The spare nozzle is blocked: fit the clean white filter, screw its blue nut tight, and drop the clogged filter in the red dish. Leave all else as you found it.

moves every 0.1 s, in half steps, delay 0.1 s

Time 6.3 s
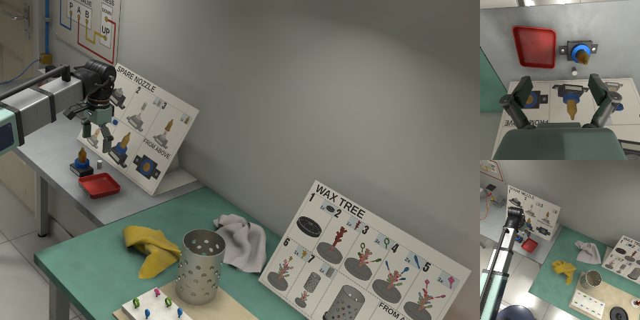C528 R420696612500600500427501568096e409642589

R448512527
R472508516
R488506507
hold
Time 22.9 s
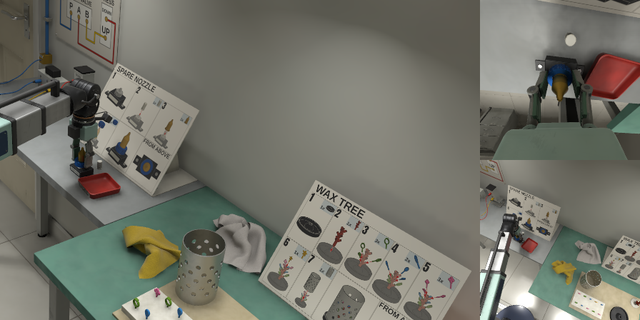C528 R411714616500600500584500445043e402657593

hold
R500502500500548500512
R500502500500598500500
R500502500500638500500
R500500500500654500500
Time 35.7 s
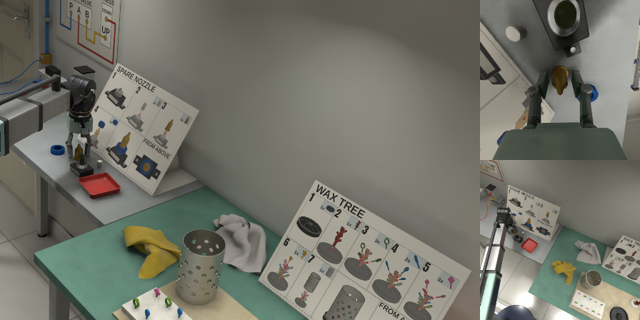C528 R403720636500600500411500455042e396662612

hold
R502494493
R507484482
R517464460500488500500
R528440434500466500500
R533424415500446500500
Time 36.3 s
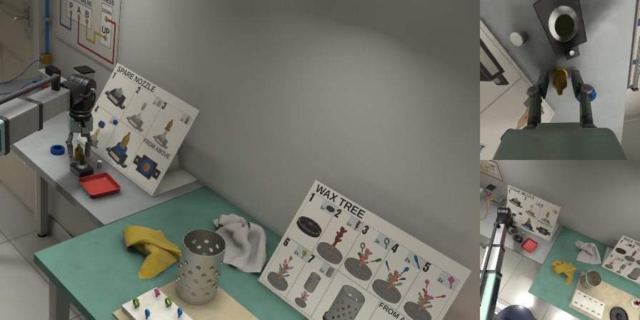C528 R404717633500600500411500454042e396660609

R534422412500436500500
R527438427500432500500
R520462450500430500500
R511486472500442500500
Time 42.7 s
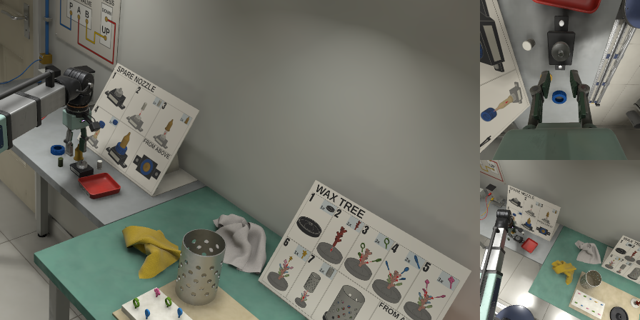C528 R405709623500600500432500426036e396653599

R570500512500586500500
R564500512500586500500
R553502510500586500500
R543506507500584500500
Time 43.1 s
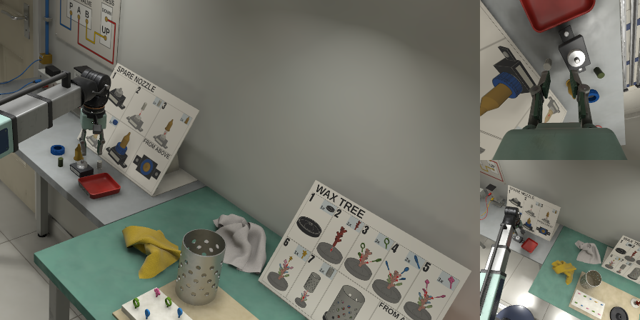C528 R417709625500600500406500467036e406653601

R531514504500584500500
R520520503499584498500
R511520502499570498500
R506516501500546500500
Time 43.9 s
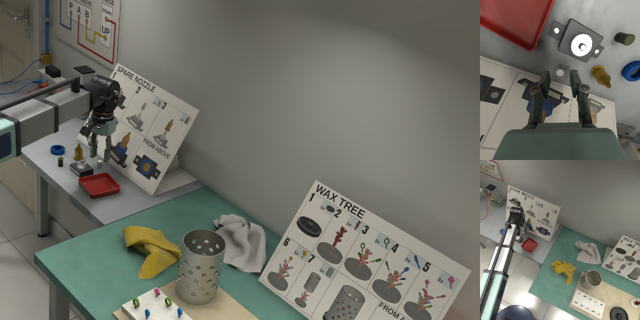C528 R422713626499600500404499528036e412656603

hold
R500508500
R500518500
R498530501
R498538501
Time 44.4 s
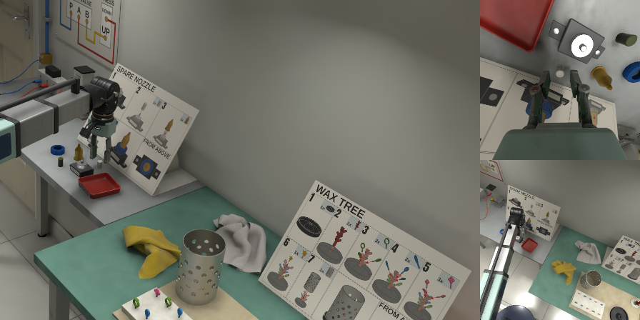C528 R422714626499600500404499528036e412657603

R498534501
R500526500
R500514500
hold
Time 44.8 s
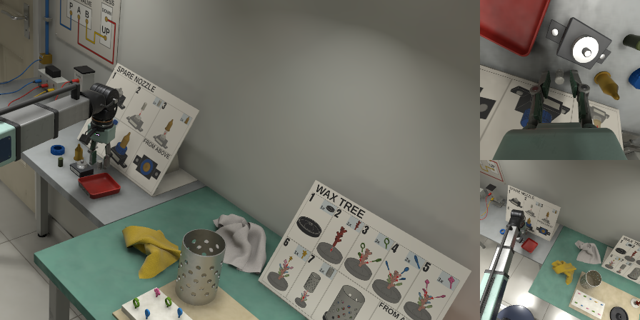C528 R422720626499600500404499528036e412662603

hold
R500500500500500500471
hold
hold
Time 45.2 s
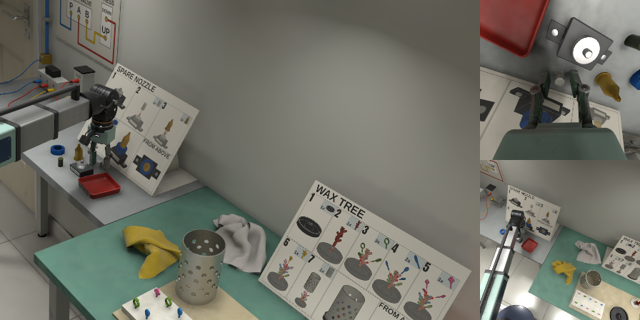C528 R422720626500600500404499528033e412662603

hold
hold
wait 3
R500494500
R499484498
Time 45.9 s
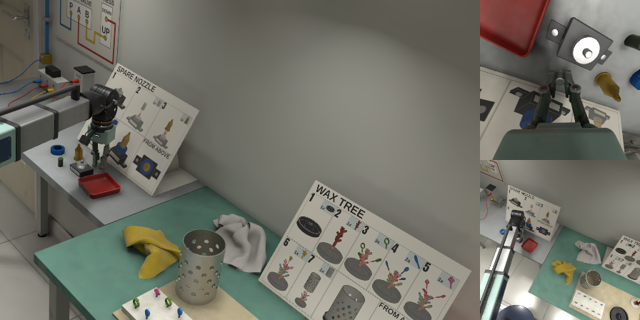C528 R422720626499600500404499528014e412662603

R494466495
R483448488
R468436474
R454434462
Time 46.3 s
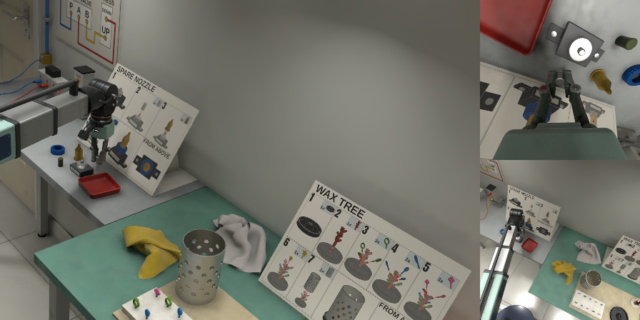C528 R421714625500600500404500528014e411658602

R447446457
R450462457
R464484469
R477500480
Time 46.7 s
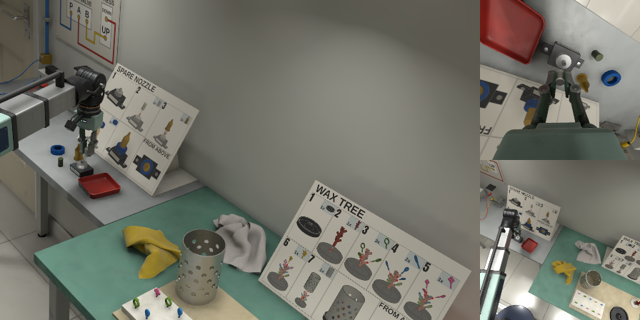C528 R413706618500600500404500528014e404651596

R488512491500500500500
R495514496
hold
hold
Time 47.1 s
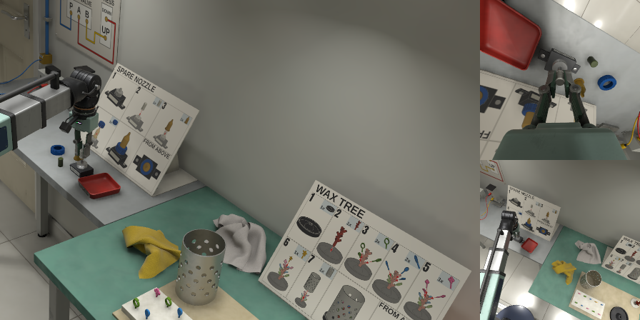C528 R411707616500600500404500528014e402651593

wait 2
R500506500
R498510501
R498516501
R500520500
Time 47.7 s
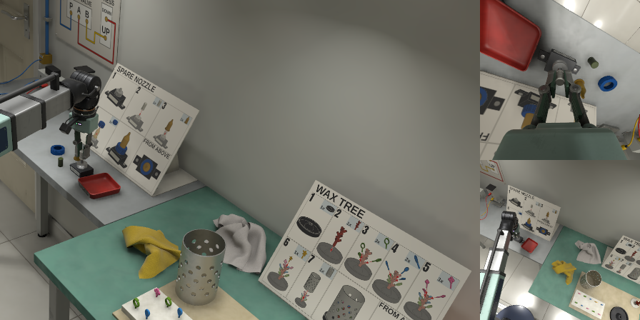C528 R411708616500600500404500528014e401652593

R500520500
R500520500
hold
hold
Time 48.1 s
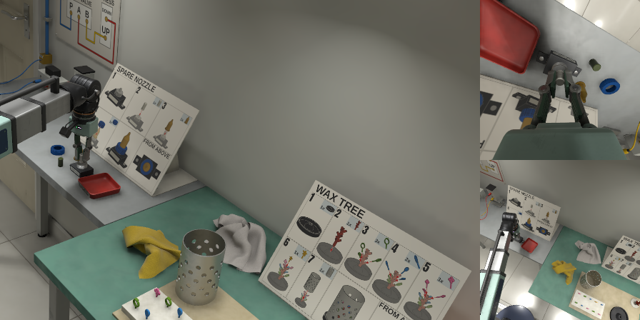C528 R410711616500600500404500528014e401655593

hold
R500504500500500500528
hold
hold
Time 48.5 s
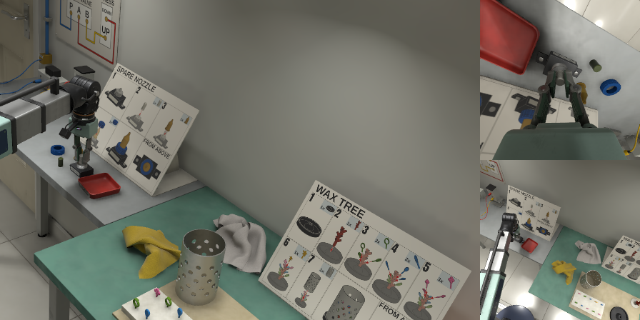C528 R410712616500600500404500528022e401655593

hold
R500498500
hold
R500496500
R500494503
R495486514500488500500
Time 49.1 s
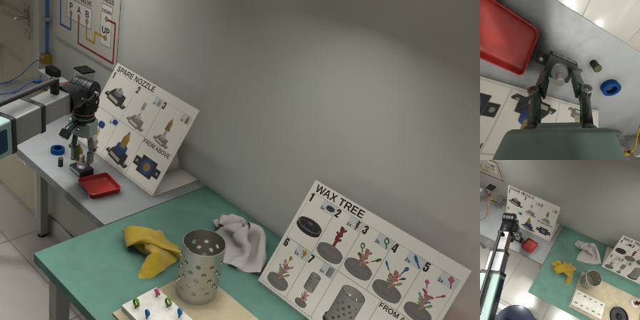C528 R410712616500600500404500528042e401655593

R489474531500468500500
R480466553500450500500
R470464573500440500500
R469470581500436500500
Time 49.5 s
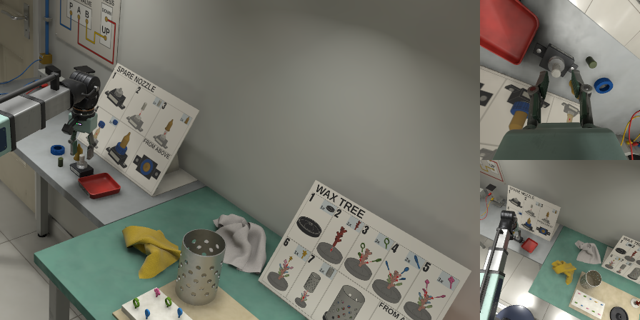C528 R409708620500600500401500515042e400652597

R468478577500434500500
R476490561500434500500
R483502540500436500500
R490510523500446500500
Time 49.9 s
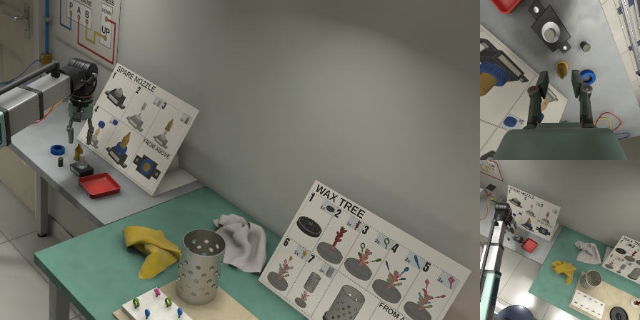C528 R404704633500600500403500478042e396649609

hold
R500508503
R500504500500496500500
hold
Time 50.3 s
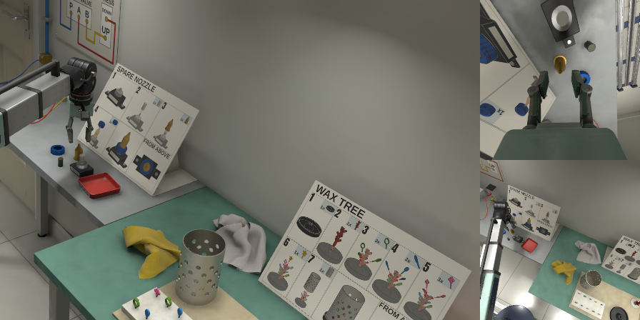C528 R403706636500600500410500455042e395650612

hold
hold
R500510500
R500520500
R500540500
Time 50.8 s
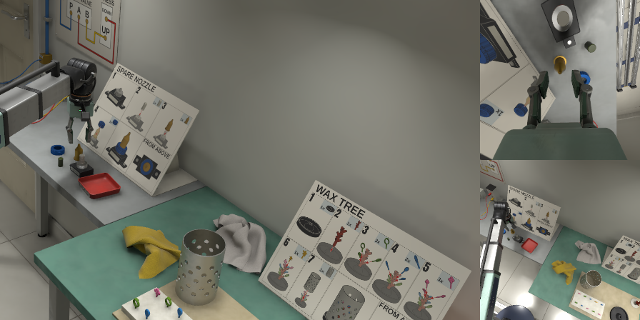C528 R403706636500600500411500455042e395650612

R500554500
R500558500
R500554500
R501540502
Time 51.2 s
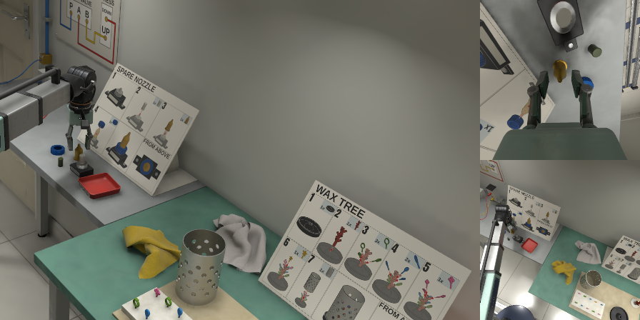C528 R403714636500600500411500455042e395657612

R500528500
R500516500
R500506500
hold
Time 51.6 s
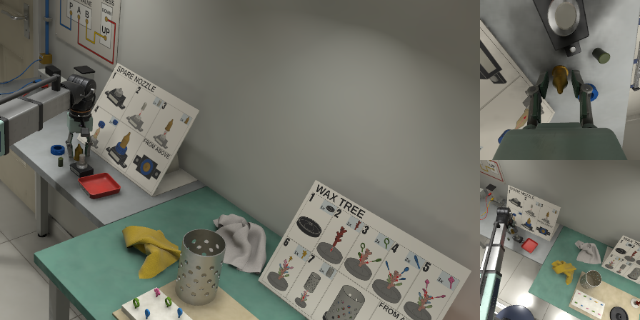C528 R403719636500600500411500455042e395662612

R500500500500500500470
hold
hold
hold
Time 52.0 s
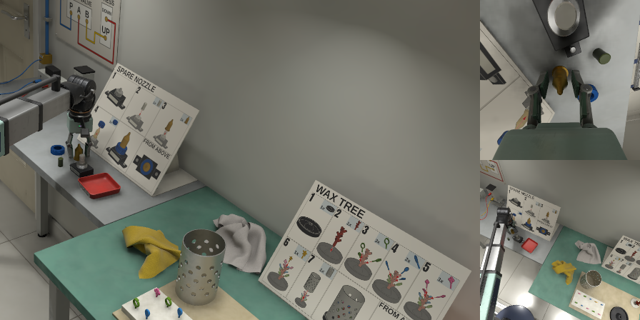C528 R403720636500600500411500455036e395662612

hold
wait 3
R500490500
R502478499
R504456489
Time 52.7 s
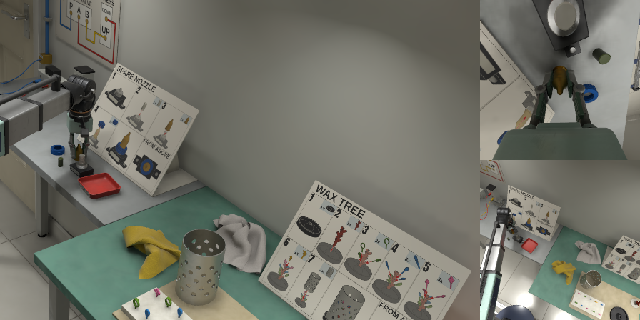C528 R403719636500600500411500455024e395662612

R511436474
R522420446
R531416421
R534428412
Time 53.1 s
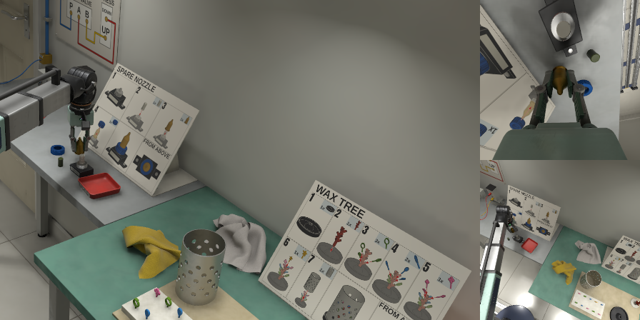C528 R404710632500600500411500455024e397654608

R532448416
R524474439
R515494461
R508508481
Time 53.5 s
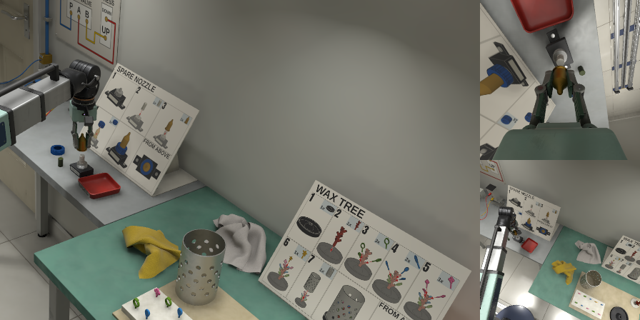C528 R409701619500600500411500455024e401646595

R504514492
hold
hold
hold
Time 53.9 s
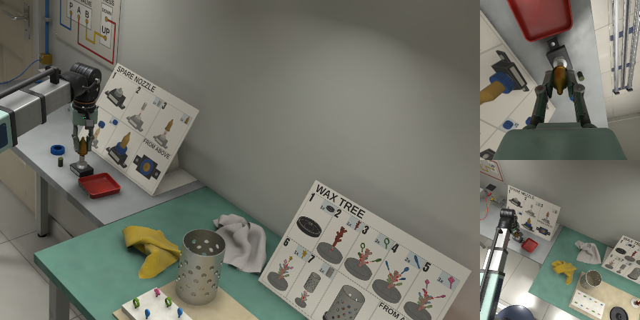C528 R411702616500600500411500455024e401647593

hold
R498506501
R497512500
R497520500
R500528500
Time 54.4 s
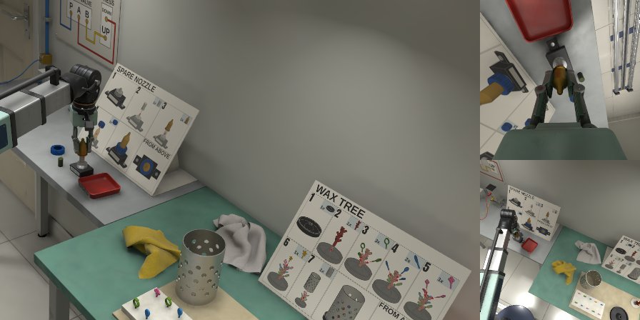C528 R410704616500600500411500455024e401648593

R500532500
R500536500
R500530500
R500524500
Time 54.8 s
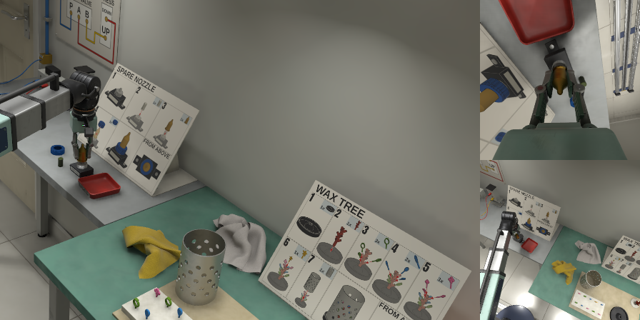C528 R410709616500600500411500455024e401652593

R500514500
hold
hold
R500504500500500500533
hold
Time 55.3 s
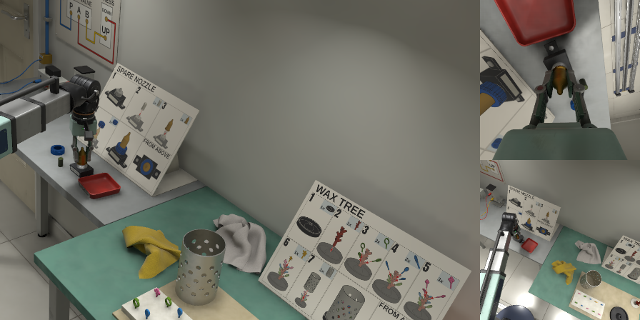C528 R410711616500600500411500455024e401655593

hold
R500502500
hold
hold
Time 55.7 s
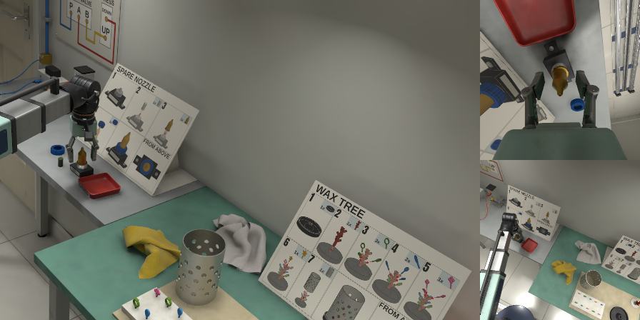C528 R410712616500600500411500455057e401655593

R498500501
R492500506
R484500515500496500500
R467500533500472500500
R449500549500448500500
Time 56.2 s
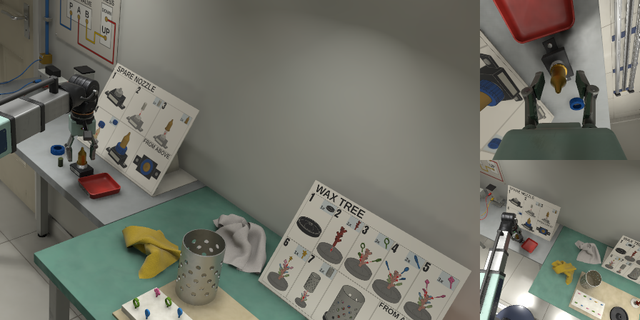C528 R409711618500600500411500454057e400655594

R433504564500428500500
R423508574500420500500
R420512576500416500500
R420514576500416500500
